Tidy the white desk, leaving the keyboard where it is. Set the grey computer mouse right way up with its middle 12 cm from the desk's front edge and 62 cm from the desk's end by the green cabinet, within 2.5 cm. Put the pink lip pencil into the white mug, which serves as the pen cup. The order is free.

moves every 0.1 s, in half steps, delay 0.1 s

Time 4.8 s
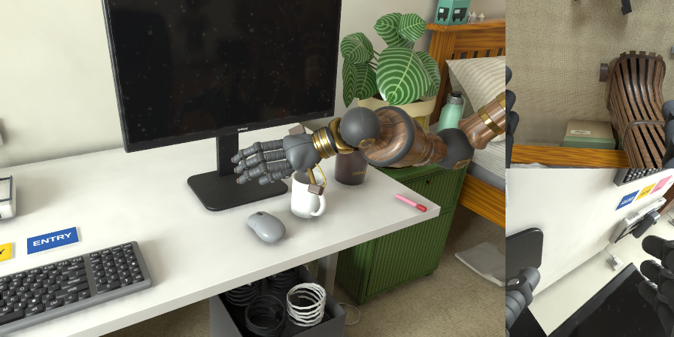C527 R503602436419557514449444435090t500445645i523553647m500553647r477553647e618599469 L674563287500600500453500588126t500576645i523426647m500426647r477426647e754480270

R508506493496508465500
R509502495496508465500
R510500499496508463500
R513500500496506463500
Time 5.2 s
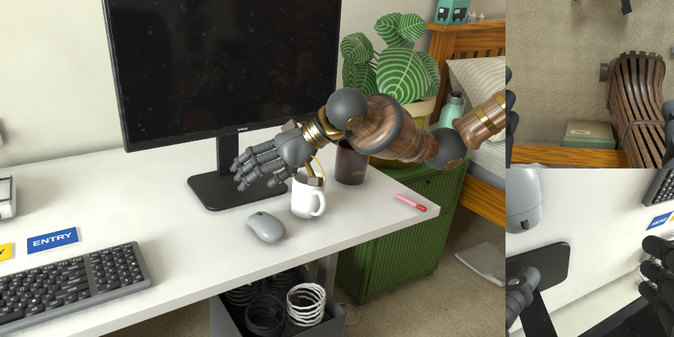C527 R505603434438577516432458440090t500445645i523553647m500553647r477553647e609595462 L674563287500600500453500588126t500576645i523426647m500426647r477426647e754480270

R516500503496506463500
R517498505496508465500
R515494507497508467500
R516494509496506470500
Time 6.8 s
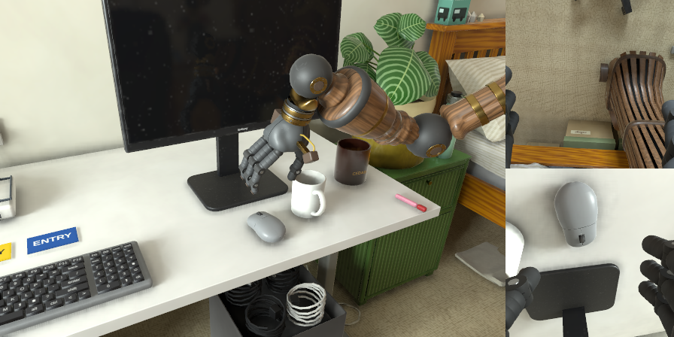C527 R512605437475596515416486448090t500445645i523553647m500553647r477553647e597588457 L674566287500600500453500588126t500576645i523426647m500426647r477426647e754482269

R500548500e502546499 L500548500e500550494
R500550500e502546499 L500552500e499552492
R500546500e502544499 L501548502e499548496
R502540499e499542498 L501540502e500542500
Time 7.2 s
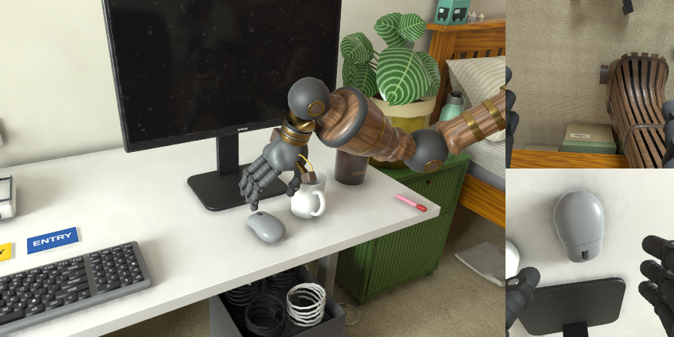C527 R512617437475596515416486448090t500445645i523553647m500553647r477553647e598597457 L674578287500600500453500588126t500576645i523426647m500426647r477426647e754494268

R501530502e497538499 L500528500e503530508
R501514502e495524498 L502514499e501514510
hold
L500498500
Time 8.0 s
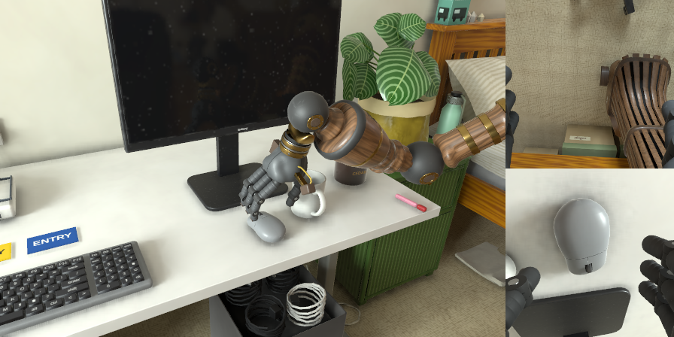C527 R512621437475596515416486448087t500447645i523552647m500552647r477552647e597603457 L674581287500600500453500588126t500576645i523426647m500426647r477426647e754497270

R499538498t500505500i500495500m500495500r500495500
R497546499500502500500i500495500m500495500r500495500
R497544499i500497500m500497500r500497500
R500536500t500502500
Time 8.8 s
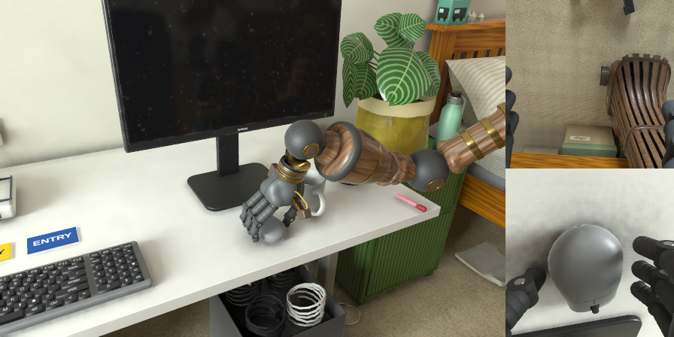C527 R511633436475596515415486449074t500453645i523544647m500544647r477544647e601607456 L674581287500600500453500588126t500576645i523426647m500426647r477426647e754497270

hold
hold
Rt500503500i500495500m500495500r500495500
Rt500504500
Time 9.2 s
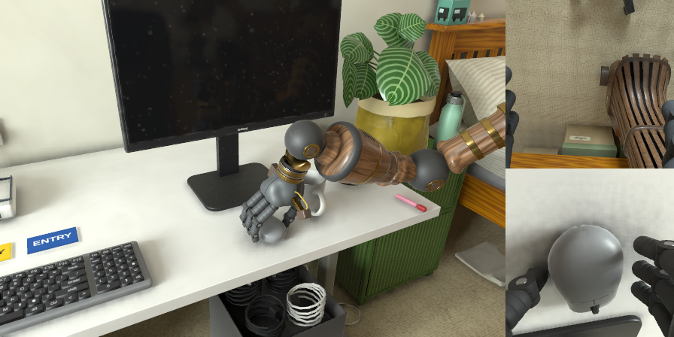C527 R511633436475596515415486449075t500453645i523545647m500545647r477545647e601607456 L674581287500600500453500588126t500576645i523426647m500426647r477426647e754497270

Ri500495500m500495500r500495500
Rt500504500i500495500m500495500r500495500
Rt500504500i500495500m500495500r500495500
Rt500504500i500495500m500495500r500495500
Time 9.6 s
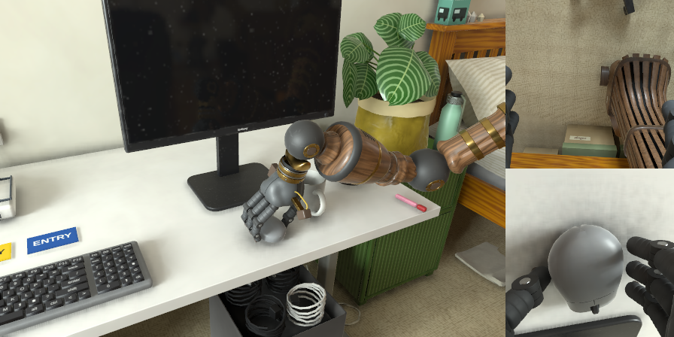C527 R511633436475596515415486449064t500457645i523538647m500538647r477538647e601607456 L674581287500600500453500588126t500576645i523426647m500426647r477426647e754497270

Rt500505500i500495500m500495500r500495500
Rt500505500i500495500m500499500r500495500
Rt500499500i500495500r500495500
Ri500500499r500495500
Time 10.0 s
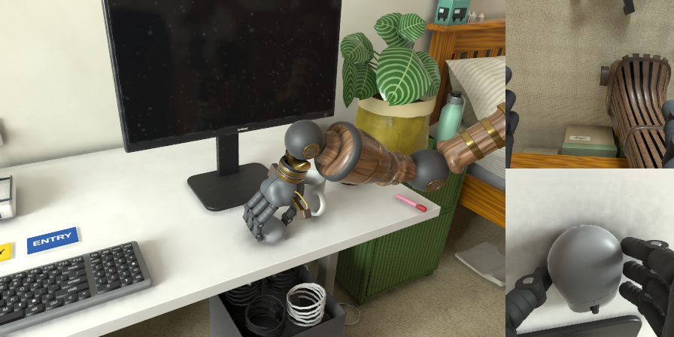C527 R511633436475596515415486449061t500459645i523535647m500537647r477533647e601607456 L674581287500600500453500588126t500576645i523426647m500426647r477426647e754497270

Ri500501500r500495500
Ri500501500r500495500
Rt500503499i500498500m500499500r500499500
Rt500507499i500496499m500497499r500499499
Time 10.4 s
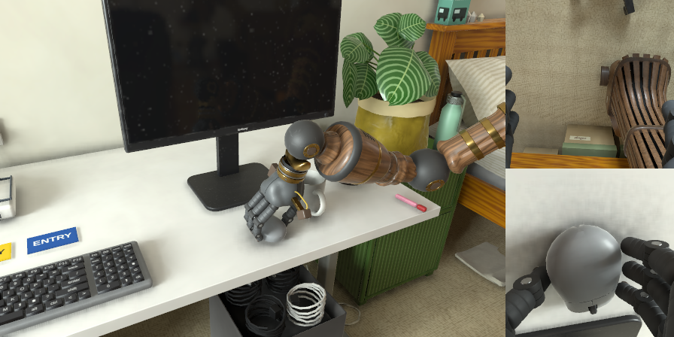C527 R511633436475596515415486449062t500457645i523535647m500537647r477530647e601607456 L674581287500600500453500588126t500576645i523426647m500426647r477426647e754497270

hold
R500494500i500497500m500497500r500497500
R495488498500498500500i500497500r500497500
R485480493500494500500
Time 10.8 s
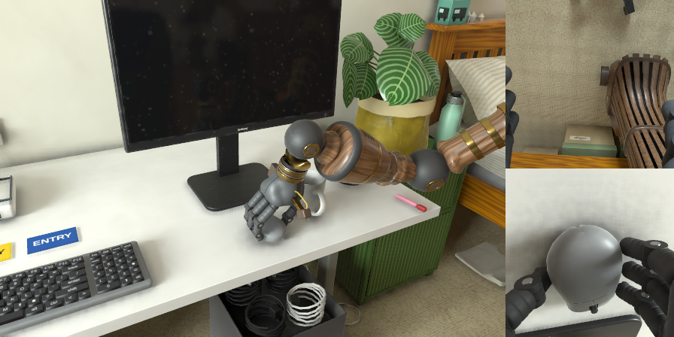C527 R511632436475596515416486448060t500459645i523534646m500536647r477530647e600606456 L673581287500600500453500588126t500576645i523426647m500426647r477426647e754497270

R473478488500488500500t500506500i500496500m500496500
R459480480500480500500
R445484475500472500500
R432492471500466500500i500494499r500498499 L500500500
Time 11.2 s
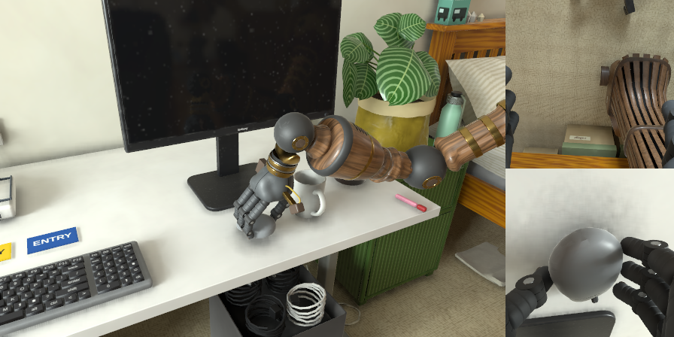C527 R502628432474596511424486436057t500460645i523535647m500535647r477528646e594601450 L674581287500600500453500588126t500576645i523426647m500426647r477426647e754497270

R424498472501464502500 L497500499
R426500471501466502500
R432502471501468502500 L500500500
R440508474501476502500
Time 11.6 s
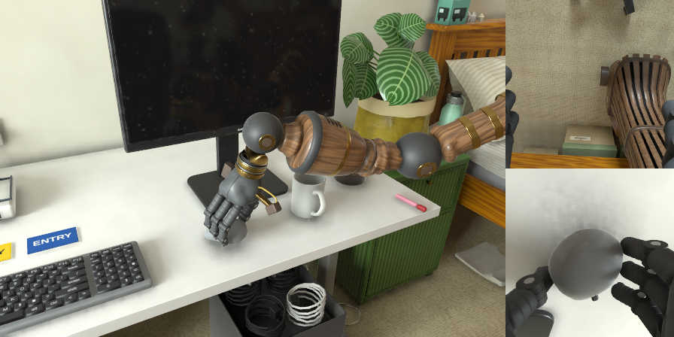C527 R486629426472596504443487419057t500460645i523535647m500534647r477527646e585587440 L673581287500600500453500588126t500576645i523426647m500426647r477426647e754496270

R452512479499484503500
R467514484498490501500
R479516488 L503498501
R489514493
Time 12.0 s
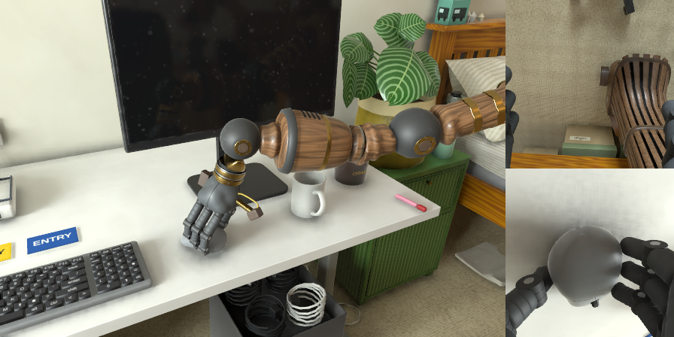C527 R478632422471596501450486415057t500460645i523534647m500534647r477527645e579572434 L674581287500600500453500588126t500576645i523426647m500426647r477426647e754497270

R497510497
R498506501
hold
hold
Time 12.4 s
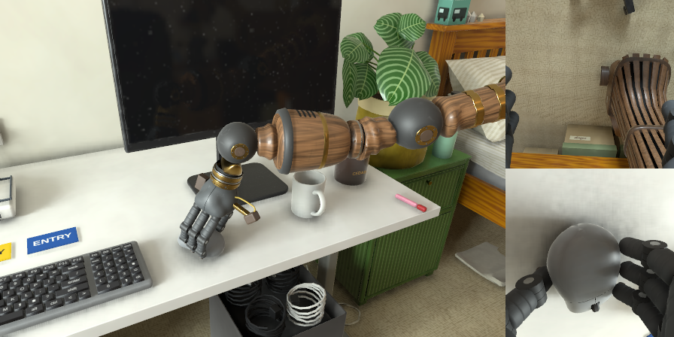C527 R477632421471596501450486415056t500460645i523534646m500534647r477527646e579570433 L674581287500600500453500588126t500576645i523426647m500426647r477426647e754497270

Ri500496500m500499500
Rt500502500i500499500r500499500
Rt500499500i500501500m500501500r500501500
Rt500497500i500503500m500503500r500502500
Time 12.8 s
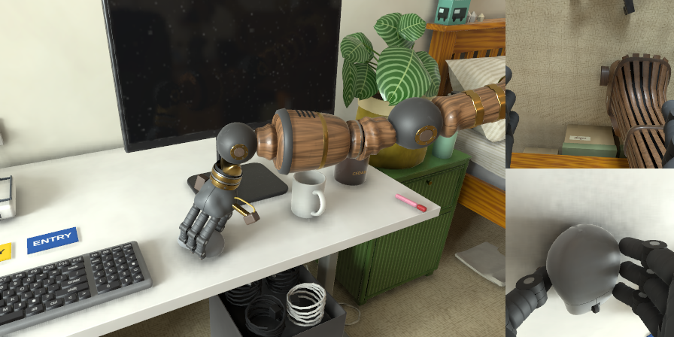C527 R477633421471596501450486415056t500460645i523534646m500534647r477528646e579570433 L674581287500600500453500588126t500576645i523426647m500426647r477426647e754497270

Rt500496500i500504500m500504500r500504500
R501500504t500495500i500505500m500505500r500505500
R499500498t500490500i500511500m500511500r500517501
Rt500492500
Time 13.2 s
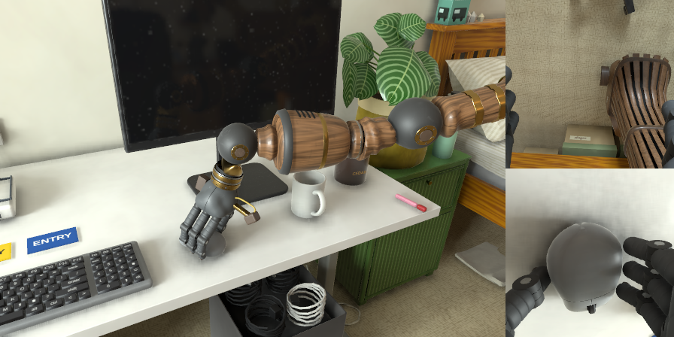C527 R477633422471596501450486415068t500454645i523540646m500540647r477535646e579570433 L674581287500600500453500588126t500576645i523426647m500426647r477426647e754498269

Rt500496500
Rt500500499
R501498502t500501500
Rr500501500 L500500500
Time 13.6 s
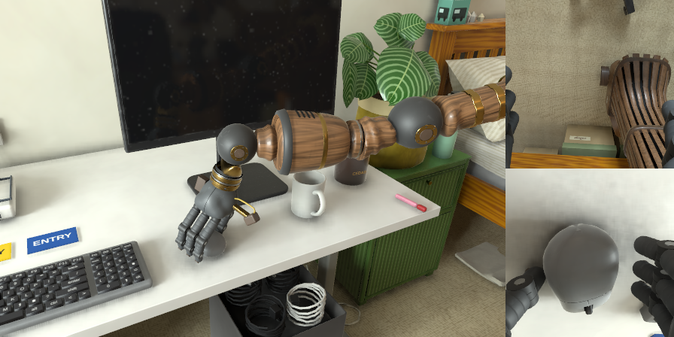C527 R477633421471596501450486415078t500451645i523546646m500547647r477546647e579570433 L674581287500600500453500588126t500576645i523426647m500426647r477426647e754498269

L500500500
hold
hold
hold
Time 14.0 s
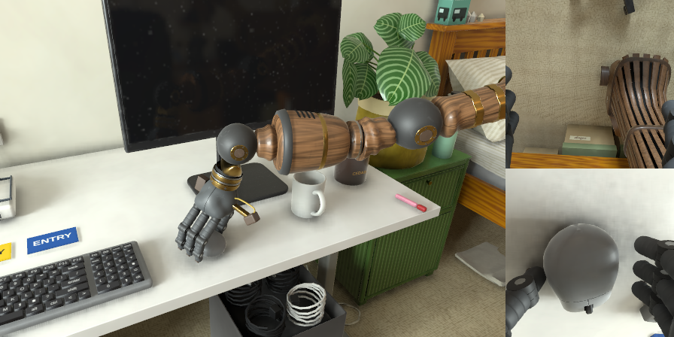C527 R477633422471596501450486415078t500451645i523546646m500547647r477546647e579570433 L674581287500600500453500588126t500576645i523426647m500426647r477426647e754498269

R504494505t500496500i500504500m500504500r500505500
R505488507t500492500i500509500m500509500r500509500
R505474507
R503458503
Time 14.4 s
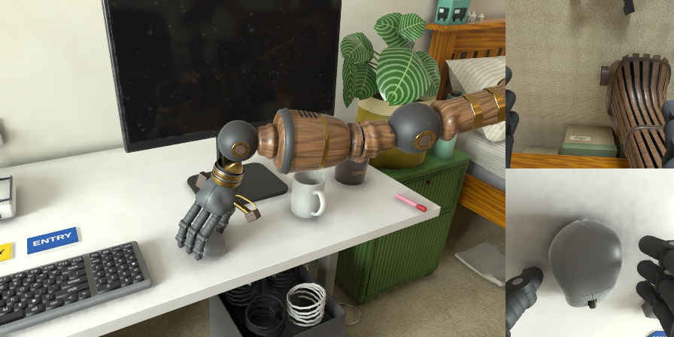C527 R478629423471596501450486415092t500445645i523554647m500554647r477554647e580573435 L674581287500600500453500588126t500576645i523426647m500426647r477426647e754498269

R504452501
R502454499
R499474503
hold
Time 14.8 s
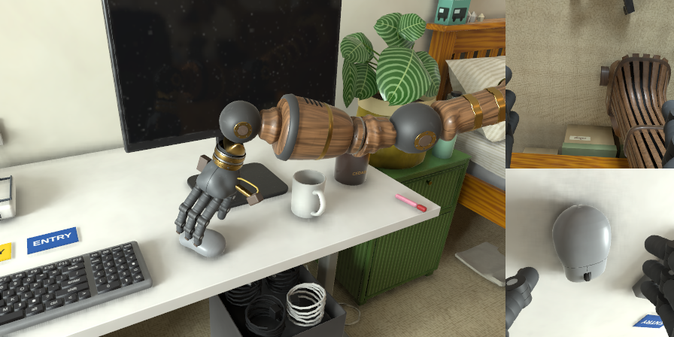C527 R478622423471596501450486415094t500444645i523555646m500555647r477555647e580573435 L674581287500600500453500588126t500576645i523426647m500426647r477426647e754496271

hold
hold
hold
hold
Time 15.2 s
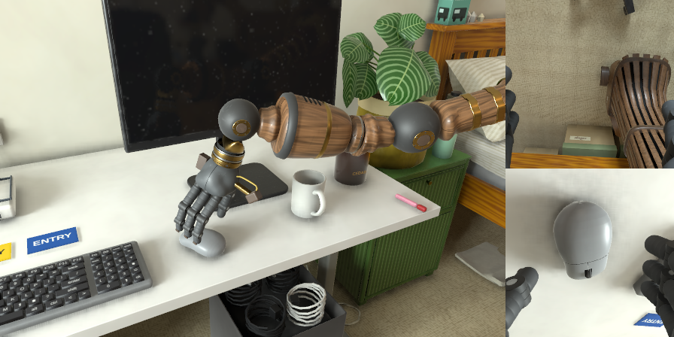C527 R478622423471596501449486415094t500443645i523555646m500555647r477555647e579573435 L674581287500600500453500588126t500576645i523426647m500426647r477426647e753496270

R501500497
R501500496
hold
hold
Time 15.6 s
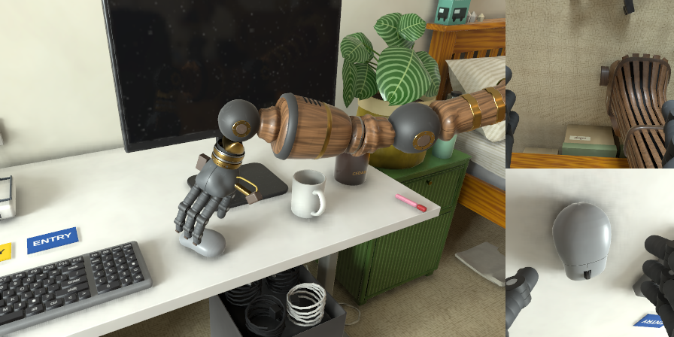C527 R478622422471596501449486415094t500443645i523555646m500555647r477555647e579573435 L674581287500600500453500588126t500576645i523426647m500426647r477426647e754497270

hold
hold
R502494499 L500494500
R502486499e502490499 L502486499e501490497
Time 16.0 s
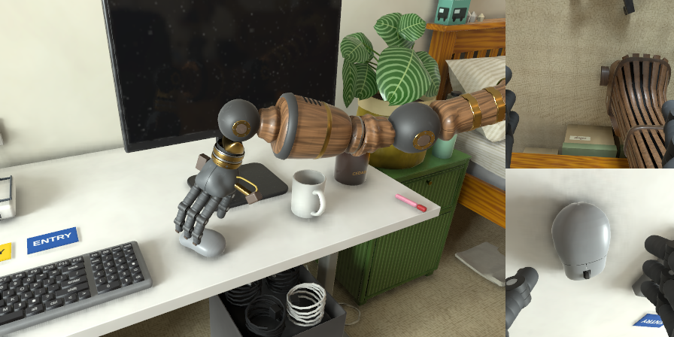C527 R478622422471596501450486415094t500443645i523555646m500555647r477555647e579573435 L674580287500600500453500588126t500576645i523426647m500426647r477426647e754497270

R501476502e500476500 L502478499e501482496
R501466502e500468500 L503470501e499470496
R503460501e500464500 L503462501e500462500
R499454498e499458498 L500454500e503460501
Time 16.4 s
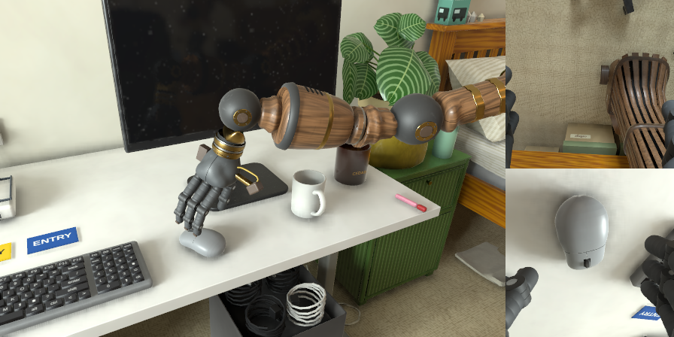C527 R478613423471596501449486415094t500443645i523555646m500555647r477555647e580566435 L674573287500600500453500588126t500576645i523426647m500426647r477426647e754491270

R499452496e499456496 L500450500e504456505
R501456496e499458498 L500456500e501458504
R502460499e500462500 L503460501e500460500
R501460502e500462500 L501462502e499462498
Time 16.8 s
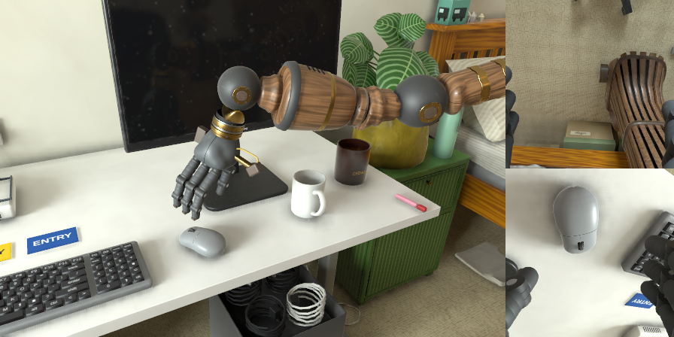C527 R478605422471596501450486415094t500443645i523555646m500555647r477555647e579557435 L674564287500600500453500588126t500576645i523426647m500426647r477426647e755481270

R501460502e501462502 L500460500e500458500
R501458502e501462502 L500458500e499456503
R501460504e501462502 L500460500e497454503
R501462504e500462500 L501462502e498458501
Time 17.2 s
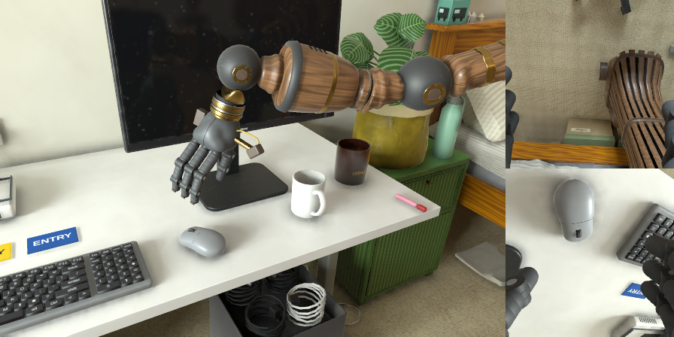C527 R478596422471596501450486415094t500443645i523555646m500555647r477555647e579549435 L674555287500600500453500588126t500576645i523426647m500426647r477426647e754472271

R501460502e500460500 L501460502e500458500
R500458500e500460500 L500460500e500460500
R502458499e500460500 L502460499e499462498
R502458499e500460500 L503458501e500460500
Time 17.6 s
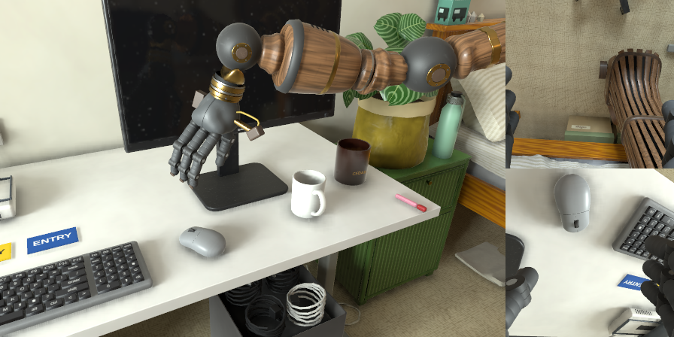C527 R478586422471596501450486415094t500443645i523555646m500555647r477555647e579540435 L674545287500600500453500588126t500576645i523426647m500426647r477426647e755463271

R499460503e500460500 L498460501e497452503
R499462503e501462502 L496462501e495452504
R499460503e500462500 L498460501e499456503
R501460502e500462500 L500460500e500462500
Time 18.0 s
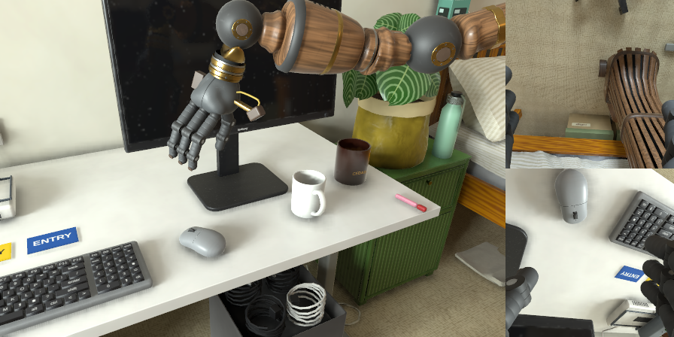C527 R478579423471596501449486415094t500443645i523555646m500555647r477555647e579531435 L673538287500600500453500588126t500576645i523426647m500426647r477426647e754453272

R503462501e500462500 L502462499e501466496
R502458499e502460499 L502458499e503464497
R501458496e501458497 L502458499e505468496
R499460498e501460497 L503462501e502468495
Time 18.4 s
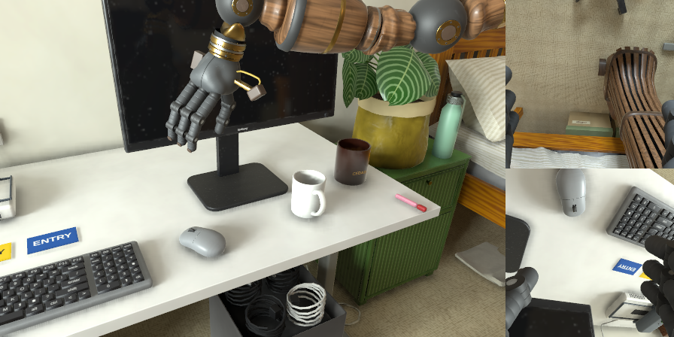C527 R478570422471596501450486415094t500443645i523555646m500555647r477555647e579523435 L674529286500600500453500588126t500576645i523426647m500426647r477426647e754445271

R500462500e500462500 L503462501e501464497
R500462500e500462500 L500462500e500462500
R503460503e501466502 L501460502e500462500
R503458501e500462500 L503460503e500460500
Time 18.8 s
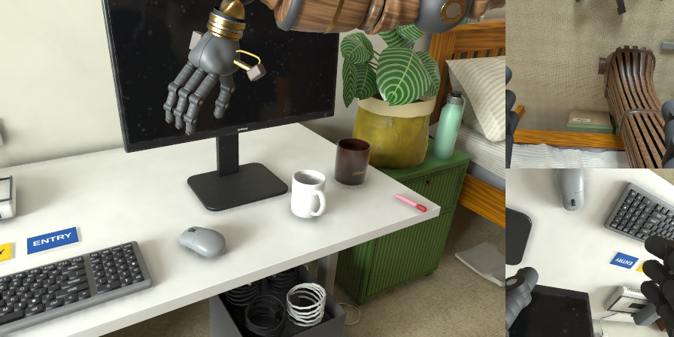C527 R478562423471596501449486415094t500443645i523555646m500555647r477555647e580514436 L673521287500600500453500588126t500576645i523426647m500426647r477426647e754437271

R499462498e499458498 L503462501e502468495
R498470494e501460496 L501470497e500478487
R499480496e501470497 L499480498e500484487
R501490497e502484499 L500490500e498488494
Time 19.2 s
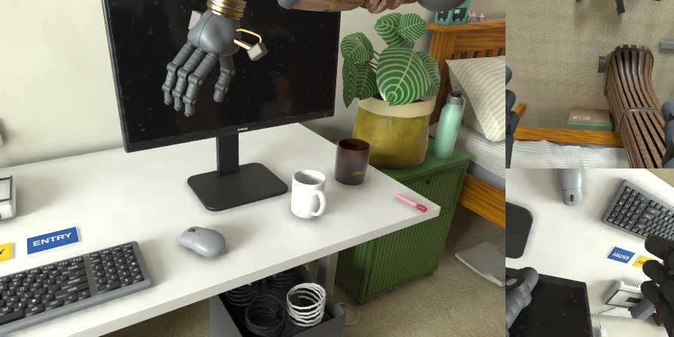C527 R478555422471596501450486415094t500443645i523555646m500555647r477555647e580506435 L674514287500600500453500588126t500576645i523426647m500426647r477426647e754432269

R503496501
L501496502
hold
R499498503
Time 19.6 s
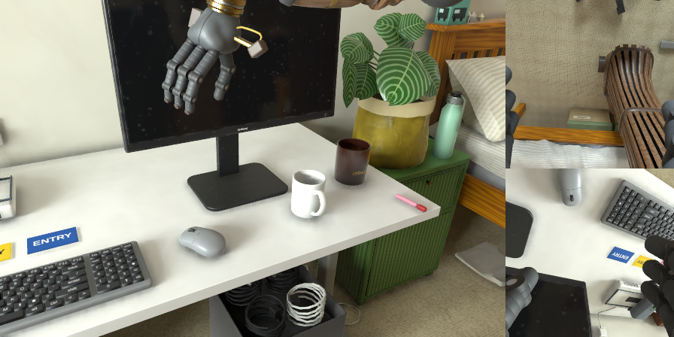C527 R478555422471596501450486415094t500443645i523555646m500555647r477555647e580506435 L674514287500600500453500588126t500576645i523426647m500426647r477426647e754431269

hold
Rt500499500i500502500m500501500r500502500
Rt500494501i500509499m500505501r500513499
Rt500489501i500531493m500512501r500528494 L501498502
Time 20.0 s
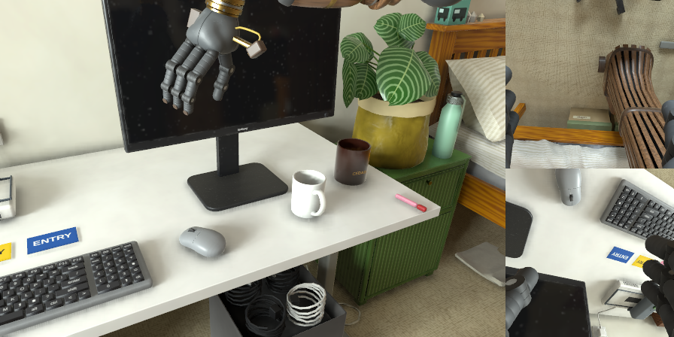C527 R478555422471596501450486415098t500442645i523558646m500557647r477559647e579505435 L674514287500600500453500588126t500576645i523426647m500426647r477426647e755431269

R503496501t500486500i500535490m500515500r500537488
R501498502t500487499i500531487m500513499r500528488
R499500503t500491499i500518490m500507499r500517490
Rr500510493
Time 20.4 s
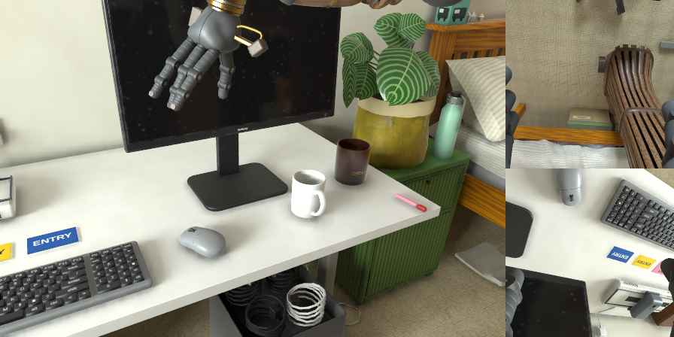C527 R478555423471596501449486415126t500427645i523597634m500574647r477595635e580506435 L673514287500600500453500588126t500576645i523426647m500426647r477426647e753428271

Ri500506495r500507495
hold
R507500502t500508500m500492500r500501499
R514508504499500498500t500512500m500488500 L504498501
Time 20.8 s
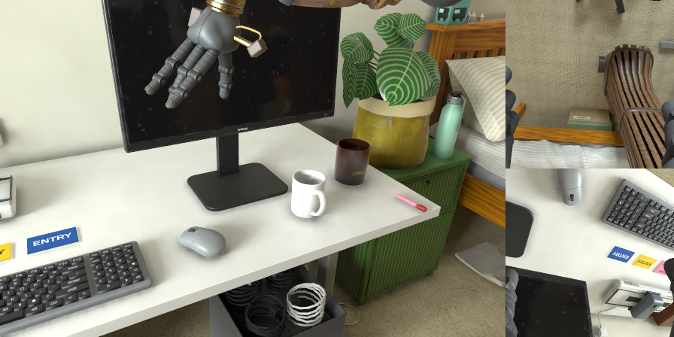C527 R479555423471596501449486415122t500429646i523600631m500569647r477601630e580507436 L674514287500600500453500588126t500576645i523426647m500426647r477426647e753429270

R527518512499502496500t500511500m500489500
R546526522496504495500t500509499m500489499
R562534531495504491500t500507500m500489500r500502498
R578540540494506489500t500506500m500488500
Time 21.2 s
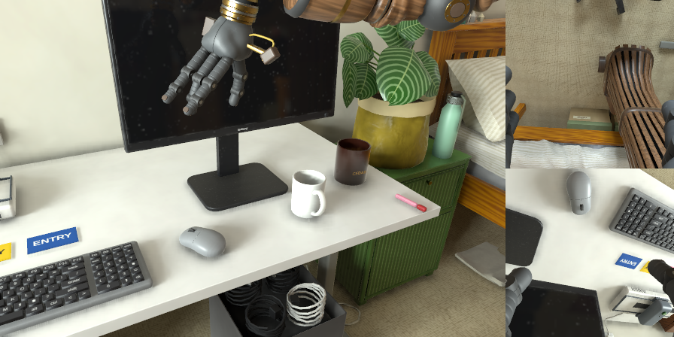C527 R490562428476597499446486417096t500440645i523600631m500554647r477600631e586520443 L673514287500600500453500588126t500576645i523426647m500426647r477426647e754431269

R585544542493506487500t500506499m500488500 L501498504
R585546536492506488500t500507499m500488500 L502500499
R582546535492506488500t500508499m500488500
R583548536493506487500t500508500m500488500
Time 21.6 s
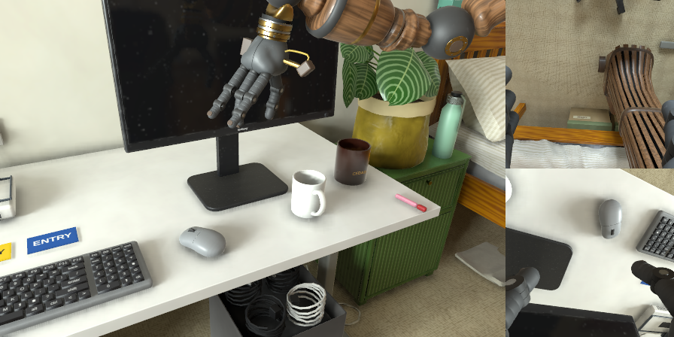C527 R506570435483598496442486420077t500447645i523600631m500542647r477600632e597534459 L674514287500600500453500588126t500576645i523426647m500426647r477426647e754432269

R584548538493506486500t500509500m500488500
R583548543491506486500t500509500m500489500
R584546545492508488500t500510500m500495500
R586548544493508487500t500509500m500496500
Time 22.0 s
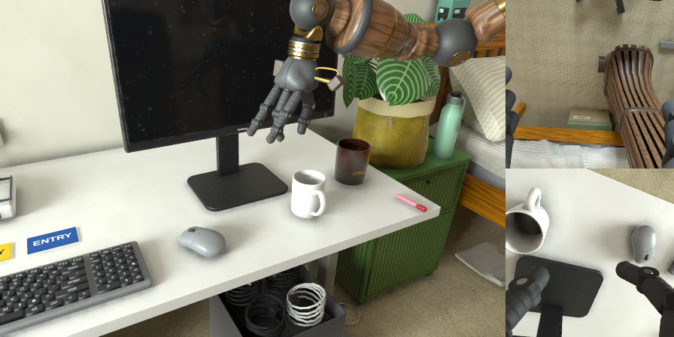C527 R525581443491599491437487423055t500456645i523600631m500529647r477600632e609539477 L674514286500600500453500588126t500576645i523426647m500426647r477426647e754431269

R587546543493506487500t500512500 L503498501
R585544542492506488500t500512500
R582546541492506488500t500502500i500502498m500495499
R580550542493506486500t500503499i500499501m500491498r500499500
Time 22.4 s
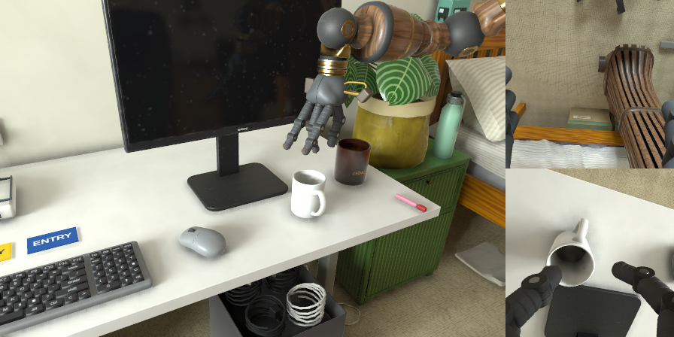C527 R546593453500599486432489427041t500467645i523600631m500525646r477600632e622535497 L674514287500600500453500588126t500576645i523426647m500426647r477426647e754429270

R582548541493506486500t500501500i500502498m500499500r500503498
R584546540492506488500t500505499i500502498m500498499r500502498
R584546540492506488500t500502500i500503497m500505501r500505496
R584546540493508487500t500503500i500504496
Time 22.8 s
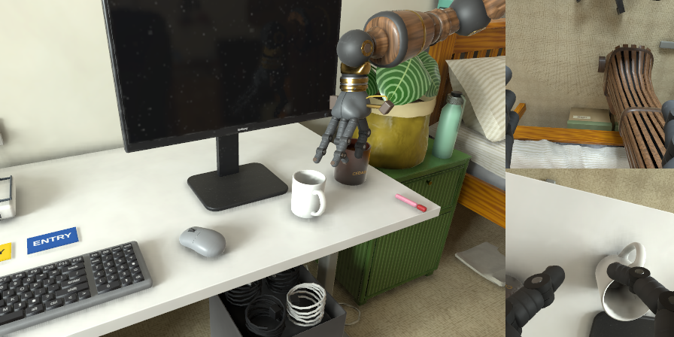C527 R562602461507598481428492431036t500469644i523599632m500523646r477599632e632525512 L674514287500600500453500588126t500576645i523426647m500426647r477426647e754430270

R584546538493506487500i500504496
R584546538492506488500r500503497
R582548541492506488500
R582548541493506487500
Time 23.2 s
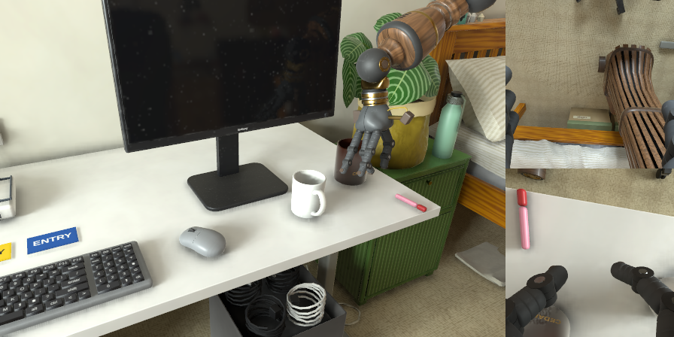C527 R581612469515596475424494435038t500471645i523600632m500527646r477601631e637513520 L674514287500600500453500588126t500576645i523426647m500426647r477426647e754431269

R579544538494506489500r500503497
R571538534495506491500 L500500500
R556530527495504493500
R538522518498502494500
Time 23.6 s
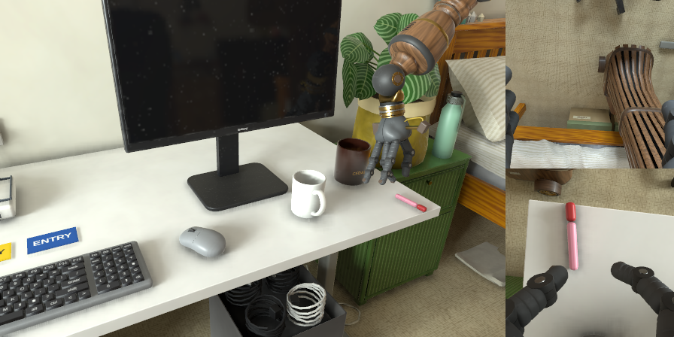C527 R596621477520593470421497438038t500471645i523600632m500527646r477600631e642510524 L674514287500600500453500588126t500576645i523426647m500426647r477426647e754430269

R521512512499500496500
R510504505
hold
R502498499
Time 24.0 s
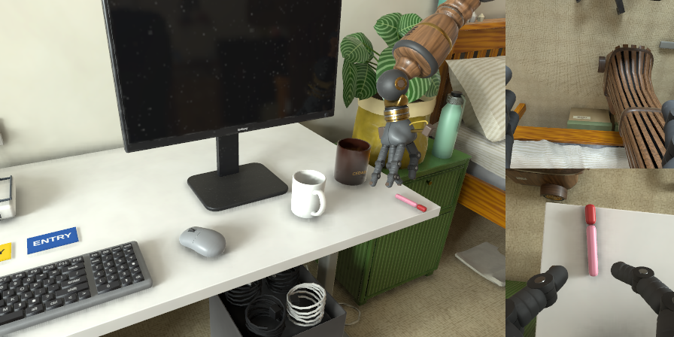C527 R599623478521593469421498439038t500471645i523600632m500527646r477600631e644510524 L673514287500600500453500588126t500576645i523426647m500426647r477426647e754430269

L503498501
hold
L499500498
hold
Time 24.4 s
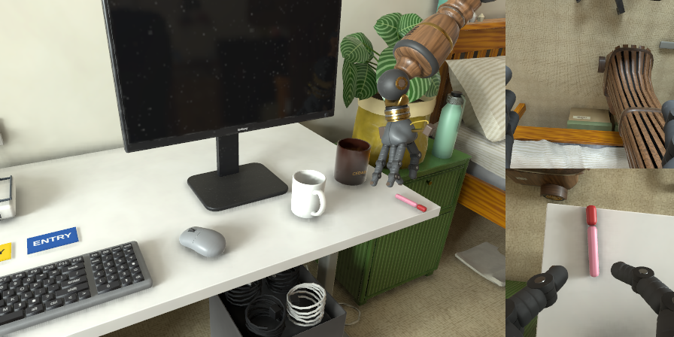C527 R599622478521593469421498438038t500471645i523600632m500527646r477600631e644510524 L674514287500600500453500588126t500576645i523426647m500426647r477426647e754431269

hold
hold
hold
R502500506500502500500
